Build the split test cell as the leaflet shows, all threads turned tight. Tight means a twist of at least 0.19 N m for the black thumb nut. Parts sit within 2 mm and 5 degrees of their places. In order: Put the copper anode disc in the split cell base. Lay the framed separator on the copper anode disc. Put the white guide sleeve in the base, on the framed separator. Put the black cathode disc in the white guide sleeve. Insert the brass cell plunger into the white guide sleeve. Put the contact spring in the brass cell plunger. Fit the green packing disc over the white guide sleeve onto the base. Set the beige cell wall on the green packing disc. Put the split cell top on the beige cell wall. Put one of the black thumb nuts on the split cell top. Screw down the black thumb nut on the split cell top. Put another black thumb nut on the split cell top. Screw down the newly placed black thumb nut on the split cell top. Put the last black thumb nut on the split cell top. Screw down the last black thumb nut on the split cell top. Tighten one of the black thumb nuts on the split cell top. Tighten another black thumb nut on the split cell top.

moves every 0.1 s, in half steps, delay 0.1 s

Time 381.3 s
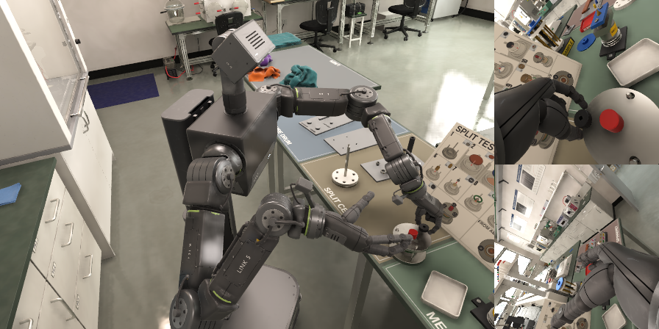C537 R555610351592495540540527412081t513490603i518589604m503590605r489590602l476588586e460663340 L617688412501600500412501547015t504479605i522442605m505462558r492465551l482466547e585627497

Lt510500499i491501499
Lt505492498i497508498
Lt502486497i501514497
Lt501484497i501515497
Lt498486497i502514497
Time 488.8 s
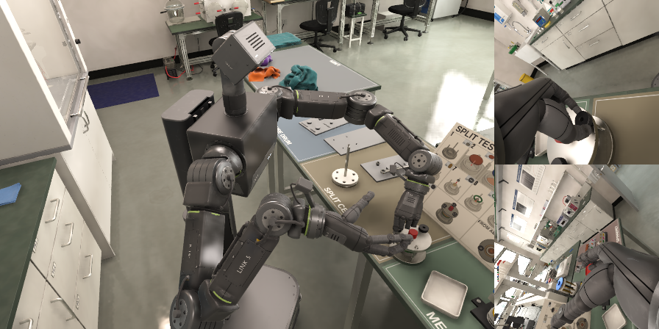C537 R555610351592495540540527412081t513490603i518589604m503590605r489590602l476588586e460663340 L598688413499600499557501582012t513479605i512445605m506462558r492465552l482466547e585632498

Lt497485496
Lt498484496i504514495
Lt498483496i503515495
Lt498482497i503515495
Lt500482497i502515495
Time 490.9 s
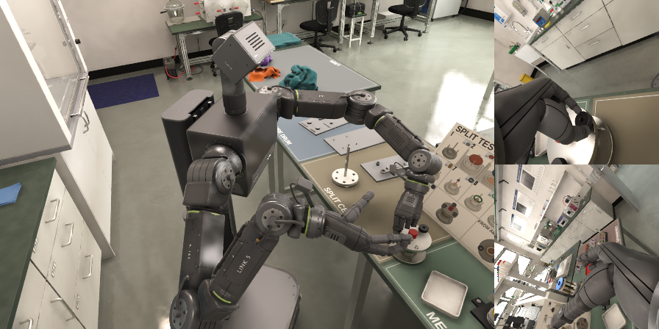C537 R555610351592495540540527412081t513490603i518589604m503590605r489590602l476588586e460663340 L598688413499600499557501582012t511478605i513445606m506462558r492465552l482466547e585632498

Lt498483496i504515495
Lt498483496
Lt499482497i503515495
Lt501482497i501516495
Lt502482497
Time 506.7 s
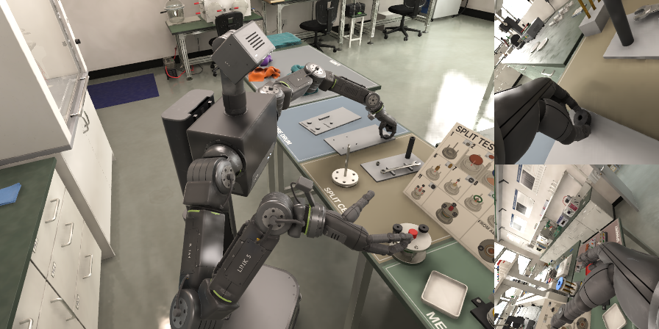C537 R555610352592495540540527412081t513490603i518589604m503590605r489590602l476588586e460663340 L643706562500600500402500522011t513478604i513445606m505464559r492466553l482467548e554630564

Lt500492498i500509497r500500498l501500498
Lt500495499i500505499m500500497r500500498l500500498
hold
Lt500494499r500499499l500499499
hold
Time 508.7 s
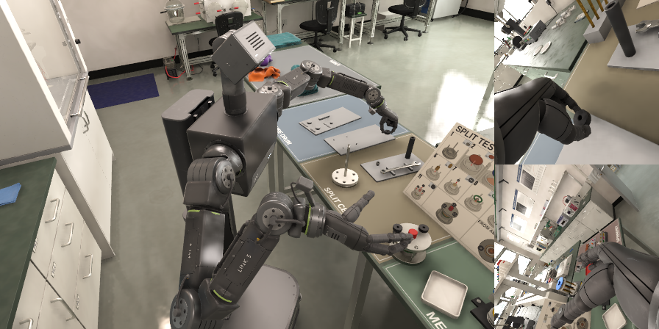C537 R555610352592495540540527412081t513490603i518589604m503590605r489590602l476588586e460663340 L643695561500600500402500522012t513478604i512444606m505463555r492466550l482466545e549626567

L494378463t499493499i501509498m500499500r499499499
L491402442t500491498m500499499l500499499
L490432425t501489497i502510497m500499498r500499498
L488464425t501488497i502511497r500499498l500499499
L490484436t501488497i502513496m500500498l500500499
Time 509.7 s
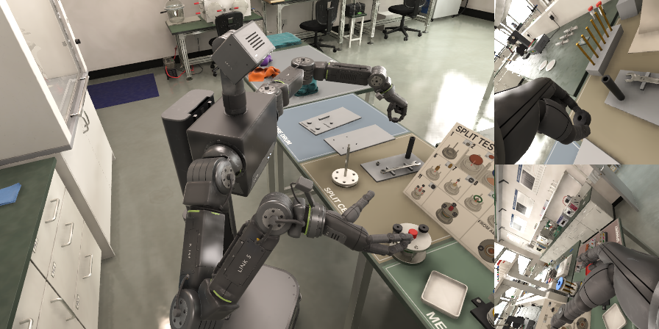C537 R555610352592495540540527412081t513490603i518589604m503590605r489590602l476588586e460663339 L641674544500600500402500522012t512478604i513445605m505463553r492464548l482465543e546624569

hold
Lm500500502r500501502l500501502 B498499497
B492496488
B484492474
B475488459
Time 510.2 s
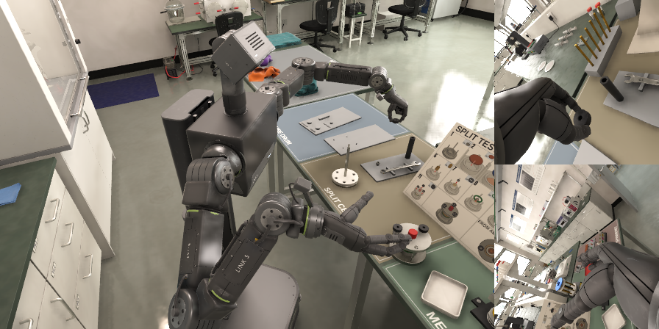C537 R552610350592496538538527412081t513490603i518589604m503590605r489590602l476588586e452663340 L641674541500600500403500524013t513479605i513444606m505463555r492465550l482466545e546624567

B467485447
B460483438
B455481430
B451480424
B450479422
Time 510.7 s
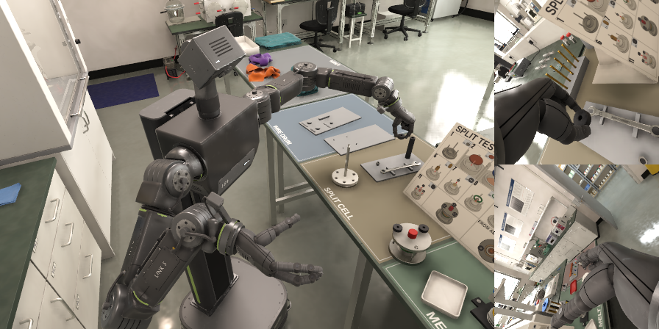C537 R504610336598495518518527406081t513490603i518589604m503590605r489590602l476588586e403663348 L632674504500600500410500544013t513479605i513444606m505463555r492465550l482466545e546624548

B451480423
B453481426
B456482431
B462483440
B469486451
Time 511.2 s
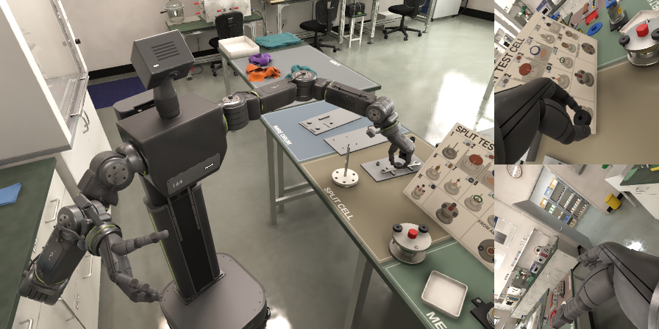C537 R444610334599495491493527404081t513490603i518589604m503590605r489590602l476588586e351663371 L611673462500600500425500566013t513479605i513444606m505463555r492465550l482466545e540624528

B477490463
B486493476
L504502501
hold
hold
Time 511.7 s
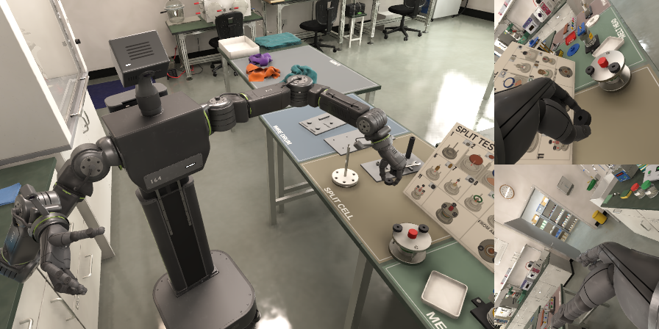C537 R422609337598495482484527405081t513490603i518589604m503590605r489590602l476588586e338663380 L601673448500600500431501573013t513479605i513444606m505463555r492465550l482466545e538624522

hold
hold
hold
hold
hold
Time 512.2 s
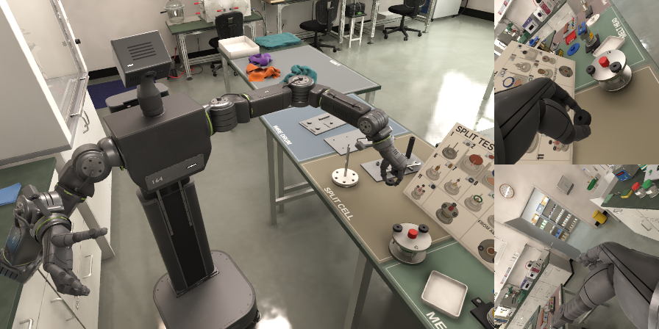C537 R423609337598495482484527405081t513490603i518589604m503590605r489590602l476588586e338663380 L602673448500600500431500573013t513479605i513444606m505463555r492465550l482466545e538624522

hold
hold
hold
L498498489
L501498472500498500500
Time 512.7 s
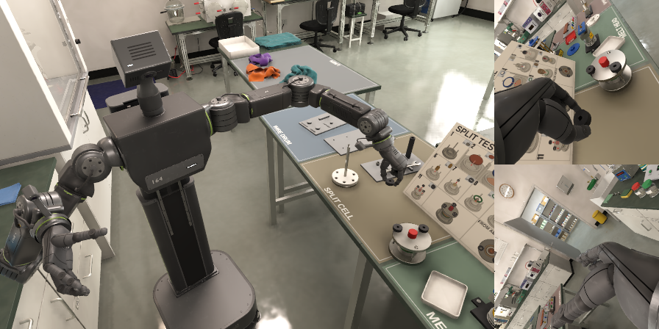C537 R423609337598495482484527405081t513490603i518589604m503590605r489590602l476588586e338663380 L602673448500600500431500573013t513479605i513444606m505463555r492465550l482466545e538624522

L501498441500496500500
L503498415500492500500
L505498395500492500500
L504498385500490500500
L505498381500490498500t501493498i500507498
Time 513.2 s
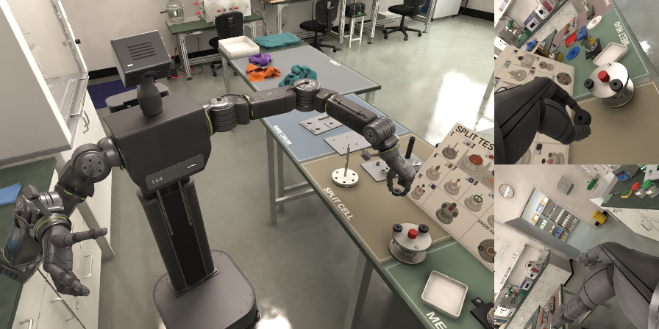C537 R423610337598495482484527405081t513490603i518589604m503590605r489590602l476588586e338663380 L603674431499600500428500570013t513479605i513444606m505463555r492465550l482466545e543624508

L505500381500490498500t501492498i500508498l501500499
L507508384500490498500t501490498i501509497m500500499r500499499l501499499e517500383
L506520388500490498500t501489498i502511497m500500498r500499498e509502380
L505536395498490498500t501488497i502512497l500499499
L503546407498492498500r500499498
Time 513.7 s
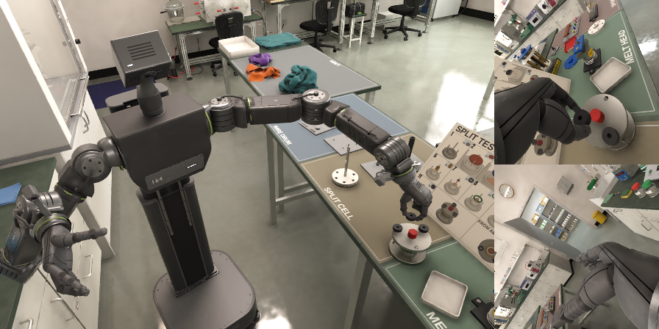C537 R423610337598495482484527405081t513490603i518589604m503590605r489590602l476588586e338663380 L605677407500600500423499564012t513478605i513445605m505463554r492464548l482465544e546624485

L503544430498494500500l500500499
L502534452500496500500i502512496m500499499
L500518476
L499506492500498498500t500490498i501511497
Lt500494499i501506499
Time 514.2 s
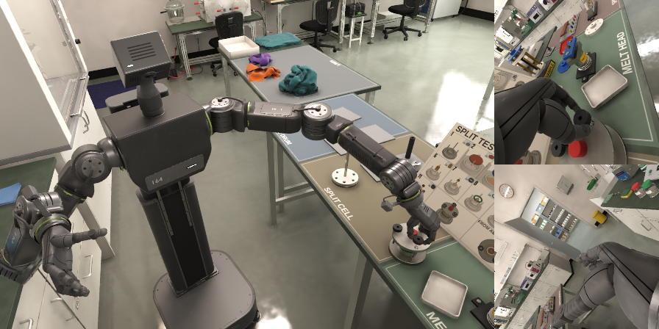C537 R423610337598495482484527405081t513490603i518589604m503590605r489590602l476588586e338663380 L605683396500600500421499562012t513478604i513445605m505462553r492464547l482465543e544627472

Lt500495499i501505499m500501502r500501501l500500501
Lr500501502
Lm500501502l500501502
L498500502m500500502
L500504502
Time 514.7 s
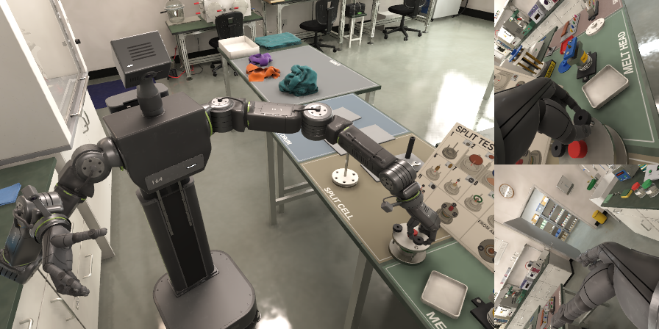C537 R423610337598495482484527405081t513490603i518589604m503590605r489590602l476588586e338663380 L605683396500600500421500562012t513478605i513444606m505463555r492465549l482466545e544627472

L500506502
L500510502
L500510502
L500512502
L498510502
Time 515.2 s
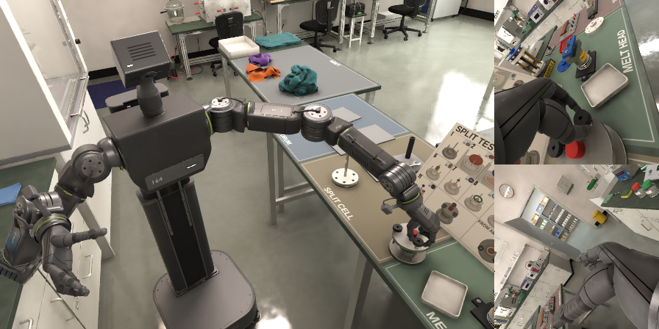C537 R423610337598495482484527405081t513490603i518589604m503590605r489590602l476588586e338663380 L606686397500600500421500562012t513478605i513444606m505463556r492465549l482466545e544628471

L498510502
L498510502
L497510504
L497508504
hold
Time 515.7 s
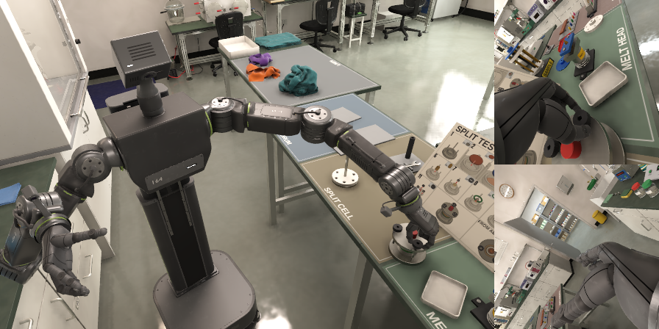C537 R423610337598495482484527405081t513490603i518589604m503590605r489590602l476588586e338663380 L606688397500600500421500562012t513478605i513444605m505463556r492465549l482466545e544630471

L498502502
Lt500494499i500507499r500500501
Lt501493498i501508498
Lt501491498i501509498m500500499r500500499l500499499
Lt501488497i502511497m500500501r500500501l500500501
Lt500500499i500500499m500500502
Lt500505500i500495500m500500503r500500502l500501502
Li499495500r500500502l500501502
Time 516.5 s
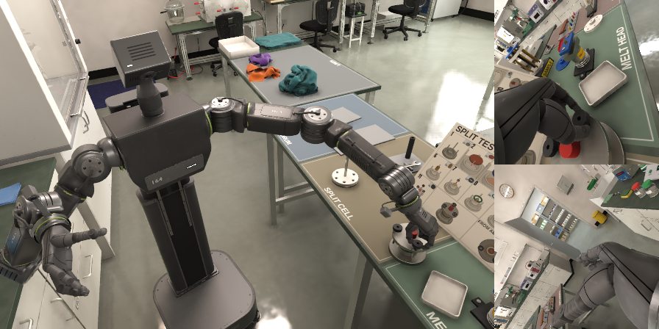C537 R423610337598495482484527405081t513490603i518589604m503590605r489590602l476588586e338663380 L606688397500600500421500562014t512480604i513443605m505463558r492465551l482466546e544630471

Lt501503501m500500502r500500502
Lm500500502
Lr500500502l501500501
Lt501497499i500503500
Lt501490498i501510499m500500501l500500501
Lt501485497i502516497
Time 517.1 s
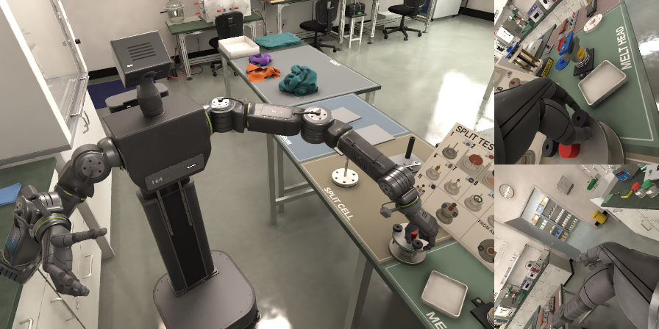C537 R423610337598495482484527405081t513490603i518589604m503590605r489590602l476588586e338663380 L606688397500600500421500562014t514479604i513443605m506463560r492465554l482467548e544630471

Lt497486497i502515497l500500501
Lr500500501
Lt497486497i502514496m500499501
Lt497486497i503514496
Lt497485496i504515495
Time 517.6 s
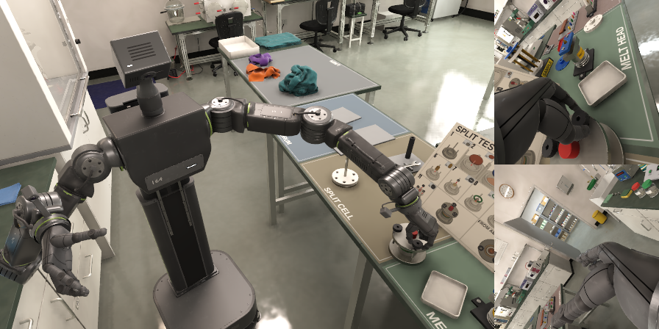C537 R423610337598495482484527405081t513490603i518589604m503590605r489590602l476588586e338663380 L606688396500600500421500562011t511478605i513445606m506462561r492465555l482467549e544630471

Lt497484496i504515495
Lt498483497i503515495
Lt500482498i502516496
hold
Lt496496500i504503500
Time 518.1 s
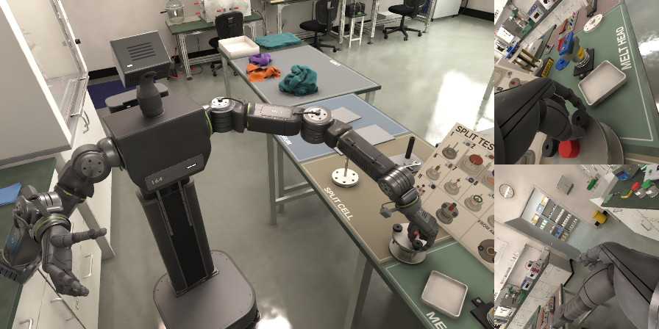C537 R423610337598495482484527405081t513490603i518589604m503590605r489590602l476588586e338663380 L605688397500600500421500561006t502474605i523449606m506462562r492465555l482467549e544630471

Lt496499500i504500500
Lt495501500i505498500
Lt498502499i502497499
Lt504506500i496494500
Lt511508500i489492500
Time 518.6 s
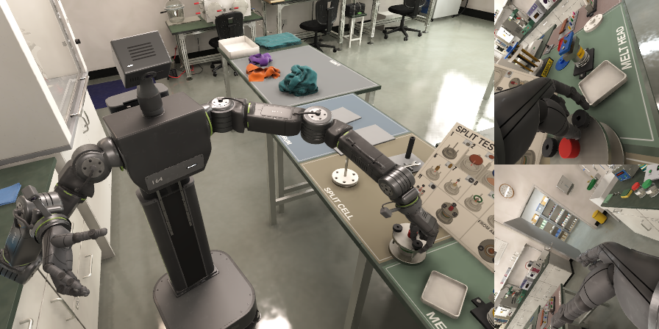C537 R423610337598495482484527405081t513490603i518589604m503590605r489590602l476588586e338663380 L606689397500600500421500562009t498476605i527446606m506462562r492465555l482467549e544630471

Lt515507500i485494500
Lt512502500i489498500
Lt506495499i495506499
Lt502487498i500513498
Lt501484496i502516496
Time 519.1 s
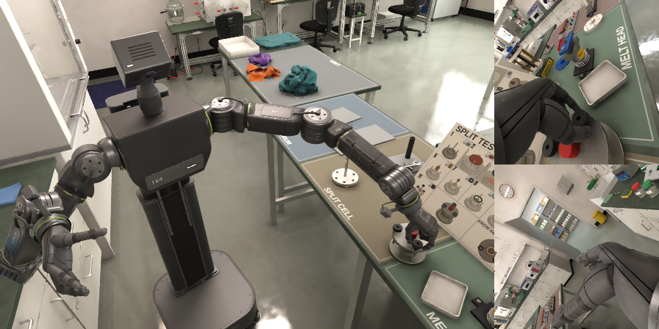C537 R423610337598495482484527405081t513490603i518589604m503590605r489590602l476588586e338663380 L606689397500600500421500562013t513478604i512444606m506462562r492465555l482467549e544630471

Lt498486496
Lt497487496i503514496l500500501
Lt497486497
Lt497485497i504515496
Lt498484497i504515496
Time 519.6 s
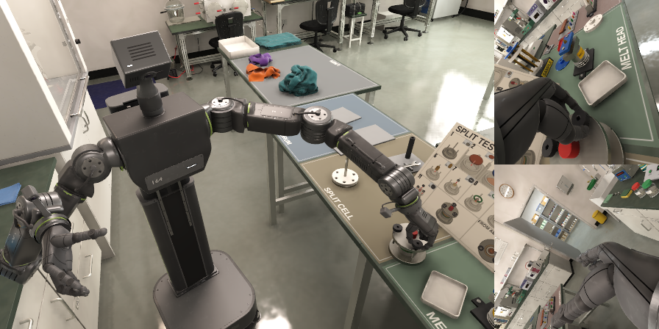C537 R423610337598495482484527405081t513490603i518589604m503590605r489590602l476588586e338663380 L606688396500600500421500561011t509478605i515445606m506462562r492465555l482467550e544630471

Lt498483497
Lt500483497i502516495
Lt501483497
Lt503483497i499515495
Lt496498500i503501500
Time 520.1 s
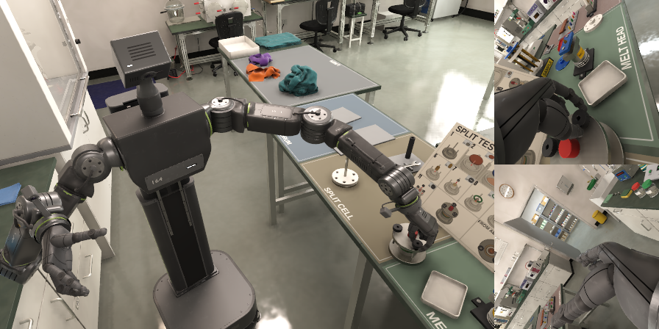C537 R423610337598495482484527405081t513490603i518589604m503590605r489590602l476588586e338663380 L606688397500600500421500561004t501473604i524450605m506462562r492465555l482467550e544630471

Lt495502500i504498500
Li503496500
Lt502505500i499494500
Lt509507500i492492500
Lt514508500i486493500
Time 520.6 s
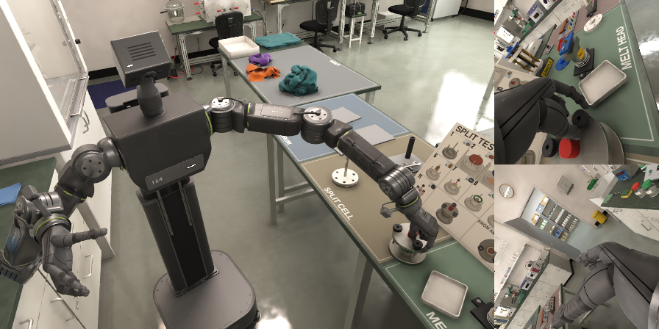C537 R423610337598495482484527405081t513490603i518589604m503590605r489590602l476588586e338663380 L606689397500600500421500562012t500477605i525444606m506462562r492465555l482467550e544630471

Lt514506499i487496500
Lt509498499i493503500
Lt504490498i499511498
Lt501484497i501516497
Lt497486497i502515496
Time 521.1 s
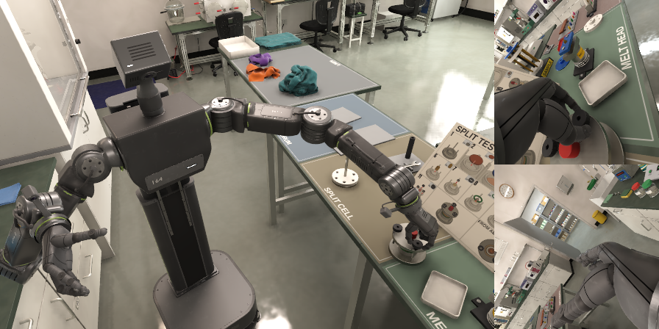C537 R423610337598495482484527405081t513490603i518589604m503590605r489590602l476588586e338663380 L606689397500600500421500562012t514478604i513444605m506462562r492465555l482467550e544630471

hold
Lt497486497i503514496
Lt498486497i504515496
Lt497485497
Lt498484497i504515496
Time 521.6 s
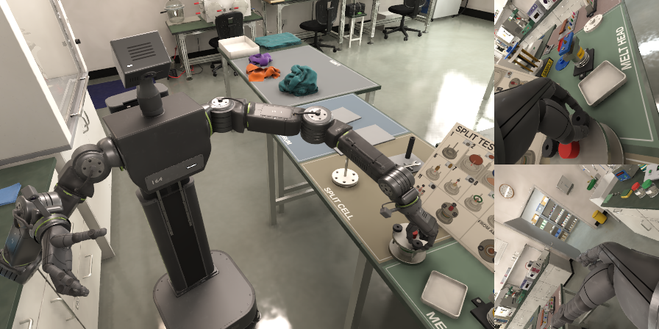C537 R423610337598495482484527405081t513490603i518589604m503590605r489590602l476588586e338663380 L606688396500600500421500561011t508477604i516446606m506462562r492465555l482467550e544630471

Lt499483497i502516495
Lt500482497i501516495
hold
Lt497497500i504502500
Lt496500500i504499500
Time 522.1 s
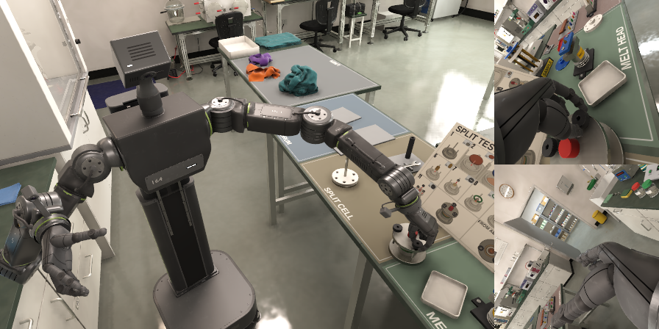C537 R423610337598495482484527405081t513490603i518589604m503590605r489590602l476588586e338663380 L605688397500600500421500561005t500473604i524450606m506462562r492465555l482467550e544630471

Lt495502500i504497500
Lt499504500i501496500
Lt506507500i495493500
Lt513508500i488493500
Lt515506500i486494500
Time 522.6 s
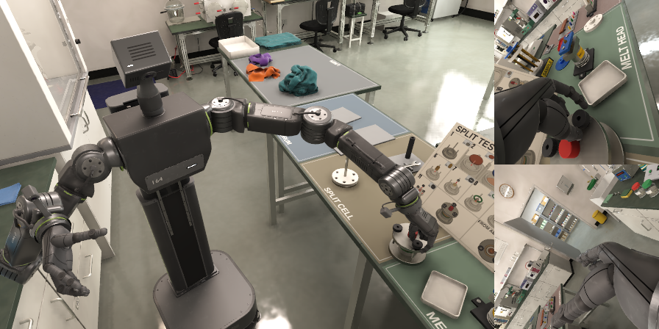C537 R423610337598495482484527405081t513490603i518589604m503590605r489590602l476588586e338663380 L606689397500600500421500562015t503480605i522442606m506462562r492465555l482467550e544630471

Lt511501500i490500500
Lt505493499i496507499
Lt502486497i501515497
Lt501484496i502516496
Lt497486496
Li503514496
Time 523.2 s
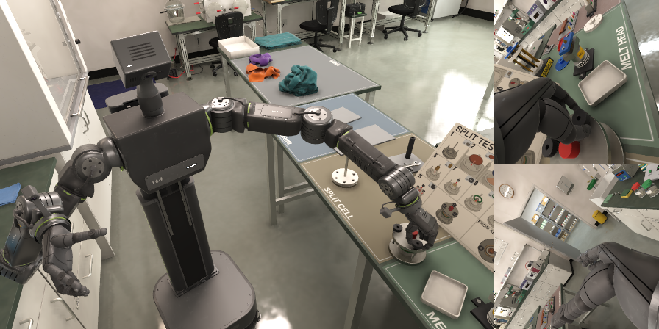C537 R423610337598495482484527405081t513490603i518589604m503590605r489590602l476588586e338663380 L606689396500600500421500562012t513478604i513445605m506462562r492465555l482467550e544630471

Lt497486497
Lt497485497i504515496
Lt497484497i503515496
Lt498483497i503515496
Lt499482497i502516495
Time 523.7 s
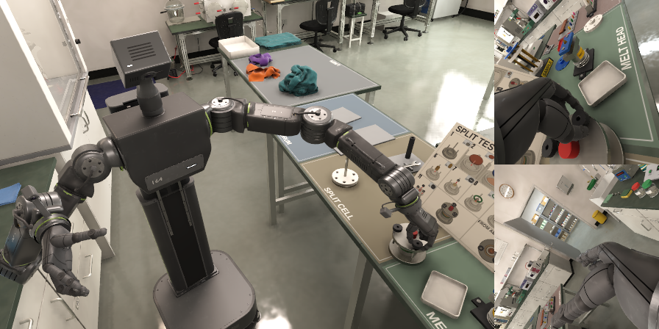C537 R423610337598495482484527405081t513490603i518589604m503590605r489590602l476588586e338663380 L606688396500600500421500561011t507477605i518446606m506462562r492465555l482467550e544630471

hold
Lt503483497i498515495
Lt496499500i503500500
Lt494502500i504497500
Lt496503500i502496500
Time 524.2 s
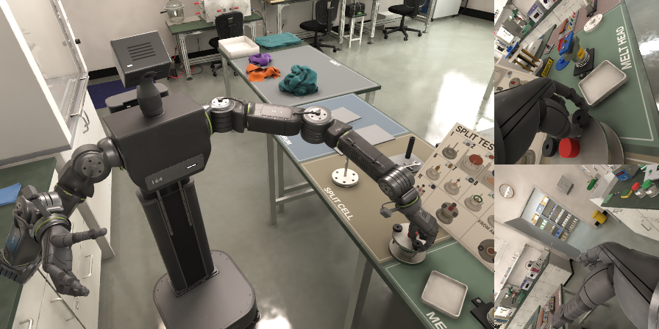C537 R423610337598495482484527405081t513490603i518589604m503590605r489590602l476588586e338663380 L606688397500600500421500561005t499474605i526450606m506462562r492465555l482467550e544630471

Lt502505500i497494500
Lt510507500i490492500
Lt515507500i486493500
Lt513504499i488497500
Lt508497499i494505500
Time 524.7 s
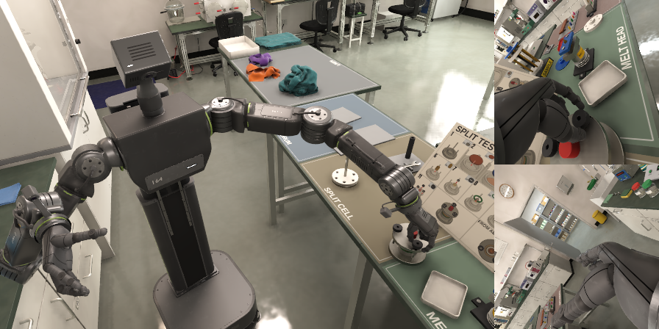C537 R423610337598495482484527405081t513490603i518589604m503590605r489590602l476588586e338663380 L606688397500600500421500562018t509481605i516440606m506462562r492465555l482467550e544630471

Lt503489498i499512498
Lt501484497i502516497
Lt498486497i503515496
Lt497486497
hold
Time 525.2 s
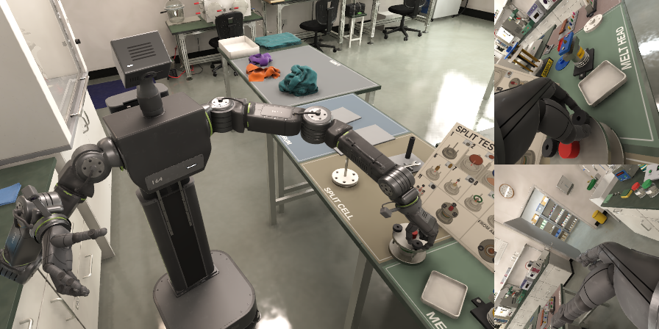C537 R423610337598495482484527405081t513490603i518589604m503590605r489590602l476588586e338663380 L606688397500600500421500562012t513478605i513445606m506462562r492465555l482467550e544630471

Lt497485496i503515495
Lt498484496i504515495
Lt498483496i504516495
Lt499482497
Lt500482498i500516496
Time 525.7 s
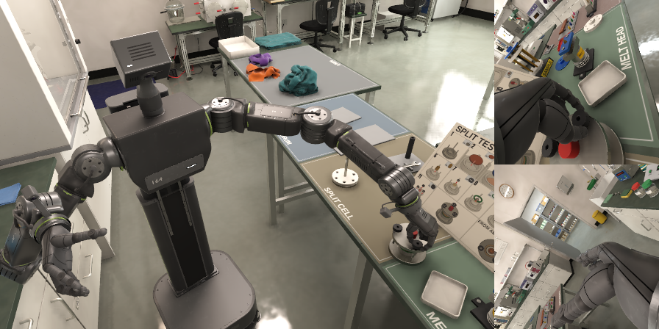C537 R423610337598495482484527405081t513490603i518589604m503590605r489590602l476588586e338663380 L606689397500600500421500561009t505476604i520447606m506462562r492465555l482467550e544630471

hold
Lt496497500i503502500
Lt495501500i504498500
Li504497500
Lt500504500i500495500
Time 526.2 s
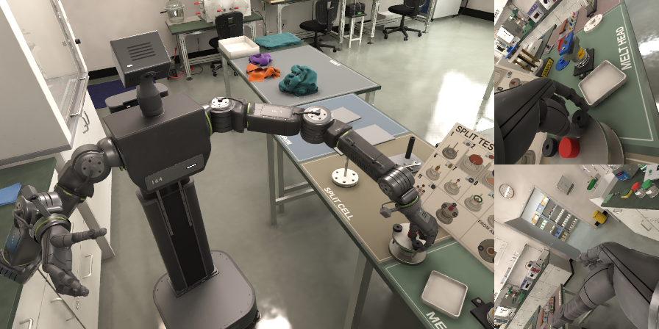C537 R423610337598495482484527405081t513490603i518589604m503590605r489590602l476588586e338663380 L606688397500600500421500561006t498474605i527449606m506462562r492465555l482467550e544630471

Lt507507500i493493500
Lt514508500i487493500
Lt515506500i487495500
Lt510500499i492501499
Lt504491498i497509498
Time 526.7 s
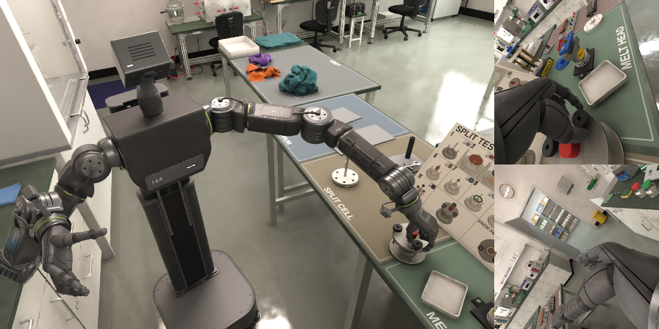C537 R423610337598495482484527405081t513490603i518589604m503590605r489590602l476588586e338663380 L606688397500600500421500562019t512482605i514440606m506462562r492465555l482467550e544630471

Lt501485497i501515497
Lt497485497i502515497
hold
hold
Lt498486496i503514495
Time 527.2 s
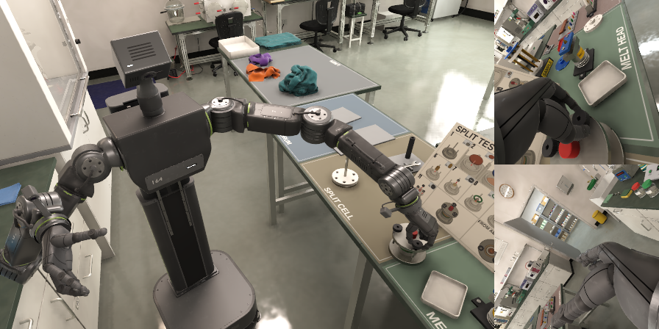C537 R423610337598495482484527405081t513490603i518589604m503590605r489590602l476588586e338663380 L606688396500600500421500562012t511478605i513445606m506462562r492465555l482467550e544630471

Lt497485496i504515495
Lt497484496i504515495
Lt498483497i503515496
Lt500482498i501515496
Li499515496
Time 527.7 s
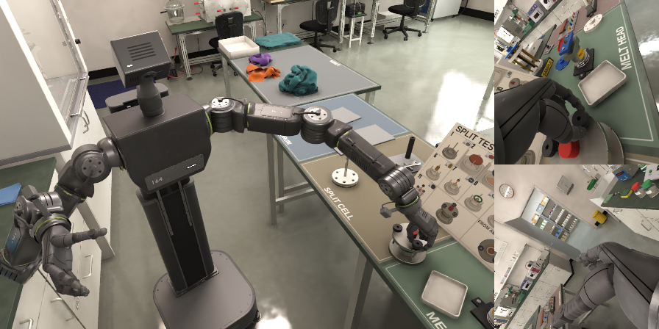C537 R423610337598495482484527405081t513490603i518589604m503590605r489590602l476588586e338663380 L606688397500600500421500561009t505477604i520447606m506462562r492465555l482467550e544630471

Lt496496500i503502500
Lt495499500i504500500
Lt495501500i505498500
L500500502t498502499i502497499
Lt504506500i496493500
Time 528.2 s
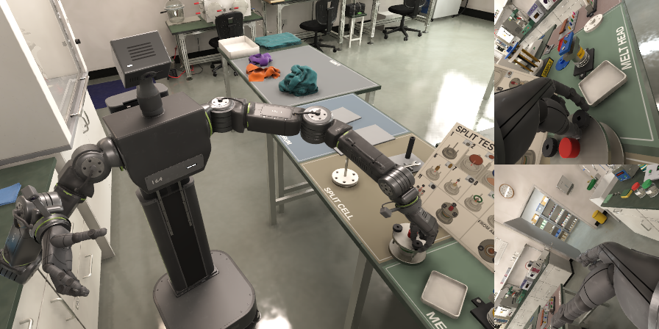C537 R423610337598495482484527405081t513490603i518589604m503590605r489590602l476588586e338663380 L606688397500600500421500561006t497474605i527449606m506462562r492465555l482467550e544630471

Lt511508500i489492500
Lt515507500i485494500
Lt512502500i489499500
Lt507495499i496506499
Lt503487498i501513498
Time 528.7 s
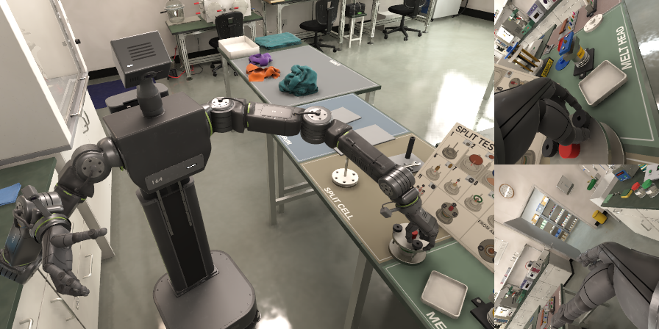C537 R423610337598495482484527405081t513490603i518589604m503590605r489590602l476588586e338663380 L606689397500600500421500562018t512482605i513441606m506462562r492465555l482467550e544630471

Lt501484496i502516496
Lt498486497
Lt497486496
Lt497486496i503514496
Lt497485497i504514496
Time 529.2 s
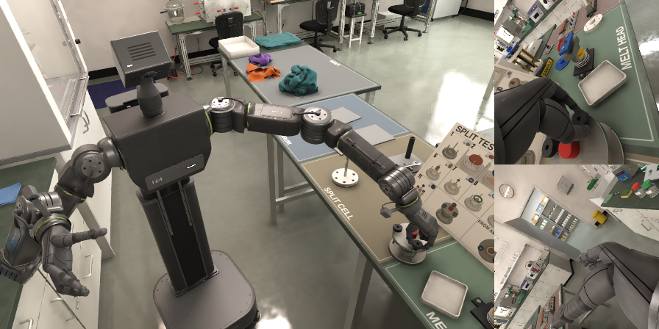C537 R423610337598495482484527405081t513490603i518589604m503590605r489590602l476588586e338663380 L606689396500600500421500562012t511478604i513445606m506462562r492465555l482467550e544630471

Lt497484497i504515496
Lt498483497i504515496
Lt499482497i502515496
Lt501482497i500515495
Li498515495
